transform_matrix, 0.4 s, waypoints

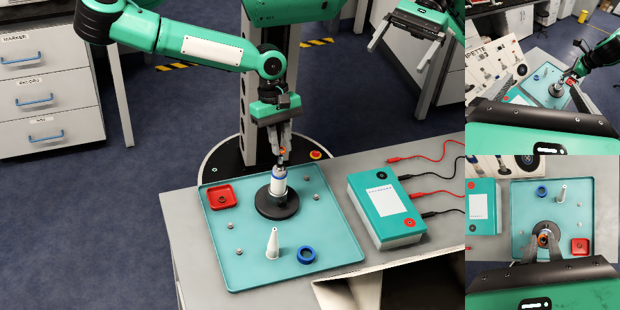R 537 -144 213, 40 9 -91, 22 -98 0, 20. L 513 107 422, 54 -68 -49, -79 -61 -3, 110. Camera 1448 -444 1191, -67 14 -73, 20 98 0
right matrix: 0.890 0.218 0.401 0.537 0.198 -0.976 0.091 -0.144 0.411 -0.001 -0.912 0.213; gripper: 0.020
left matrix: 0.277 -0.794 0.542 0.513 -0.407 -0.608 -0.682 0.107 0.871 -0.031 -0.491 0.422; gripper: 0.110

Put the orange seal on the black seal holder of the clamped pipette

right matrix: 0.890 0.218 0.401 0.537 0.198 -0.976 0.091 -0.144 0.411 -0.001 -0.911 0.206; gripper: 0.014
left matrix: 0.276 -0.794 0.542 0.513 -0.407 -0.608 -0.682 0.107 0.871 -0.032 -0.490 0.422
